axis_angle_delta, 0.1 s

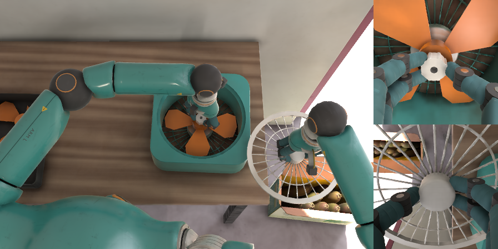R 340 -442 170, 0 -1 -100, -10 99 -1, 31, tips 0 -25 145, 12 23 146, -12 25 146. L 439 -196 88, 0 1 -100, -63 -78 0, 17, tips 0 18 145, 12 -17 146, -12 -16 147. Base. Camera 22 -201 1156, 35 4 -94, 12 -99 0

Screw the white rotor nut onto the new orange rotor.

right position: 0.0 0.0 0.0; gripper: 1.7; thumb: 0.0 3.2 -1.4; index: 0.0 -2.6 -1.1; middle: 0.0 -2.9 -1.3
left position: 0.0 0.0 -0.1; rotation: 0.00 0.00 -1.00 27.5; gripper: 0.2; thumb: 0.0 -1.5 -0.6; index: 0.0 1.1 -0.4; middle: 0.0 1.3 -0.5
base: 0.0 0.0 0.0
